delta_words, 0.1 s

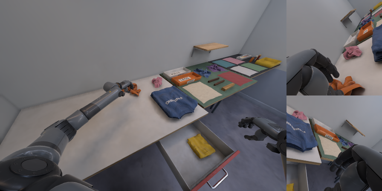R 491 432 250, 5 96 27, 16 -28 95, 35, tips 17 21 123, 26 73 124, 6 73 124, -15 72 121. L -114 509 685, 23 89 40, -48 46 -75, 26, tips 17 -25 123, 25 -68 125, 6 -68 125, -15 -68 121. Base. Head 17 40. Camera 1439, 0 64 77, 100 0 0

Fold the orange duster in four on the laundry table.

R right 0 open 1t500500500i500500500m500500500r500500500 L left 8 down 22 near 5 tipnear 3 cw 1 open 1t500500501i500501500m500499499r500500500 E499500
